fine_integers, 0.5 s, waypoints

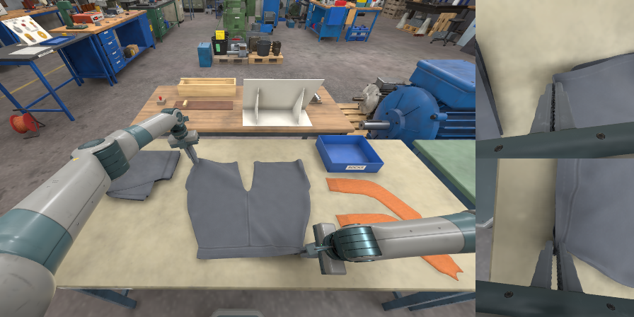R 367 -234 27, 24 17 -96, 97 -2 24, 8. L 792 210 49, 0 -22 -98, -1 -98 22, 3. Base. Head 0 45. Camera 138 -1 716, 71 0 -71, 0 -100 0
36677,-23427,2684,21571,21693,4508,816,79150,21024,4927,29225,-91,-18,308,0,0,0,-9,7790

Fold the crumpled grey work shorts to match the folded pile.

36732,-23427,2749,21572,21692,4492,719,78425,20920,2663,25827,-100,-92,1807,-3,-7,-4,-9,7787
